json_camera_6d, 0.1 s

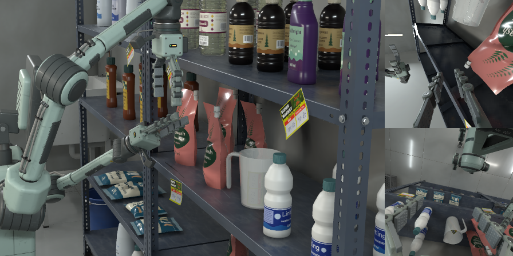R -60 -63 1525, -1 97 22, -36 -21 91, 116. L -42 -23 1851, 74 -38 -55, 65 24 72, 30. Camera 987, 1 -97 -22
{"right": {"position": [-0.060, -0.063, 1.525], "rotation": [-0.932, 0.076, -0.354, -0.362, -0.212, 0.908], "gripper": 0.116}, "left": {"position": [-0.042, -0.023, 1.851], "rotation": [0.145, 0.892, -0.428, 0.652, 0.239, 0.720], "gripper": 0.030}}

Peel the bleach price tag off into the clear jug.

{"right": {"position": [-0.060, -0.063, 1.525], "rotation": [-0.932, 0.076, -0.354, -0.362, -0.211, 0.908], "gripper": 0.116}, "left": {"position": [-0.052, -0.033, 1.882], "rotation": [0.248, 0.743, -0.622, 0.669, 0.333, 0.664], "gripper": 0.030}}
